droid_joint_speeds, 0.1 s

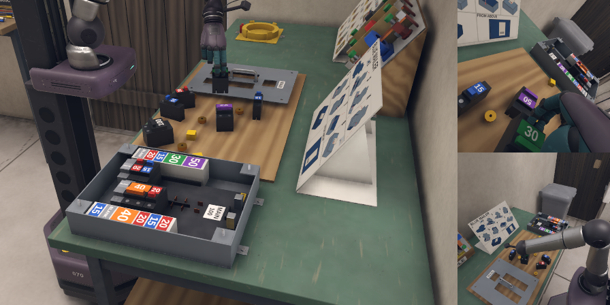R joints -39 21 -25 107 -34 56 107, 495 25 142, 1 0 -100, 33 -94 0, 36, tips 15 21 124, 23 72 125, 6 72 125, -10 41 58, -22 41 53. Torso joints 671. Base. Camera 850 -1158 672, -22 80 -56, 96 27 1

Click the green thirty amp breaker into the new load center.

[0.00, -0.07, 0.00, -0.06, 0.01, 0.11, -0.07, 0.77, 0.000, 0.000, 0.000, 0.000, 0.000, 0.000, 0.000, 0.000, 0.000, 0.000, 0.000, 0.000, 0.000, 0.000, 0.000, 0.000, 0.000, 0.000, 0.00]
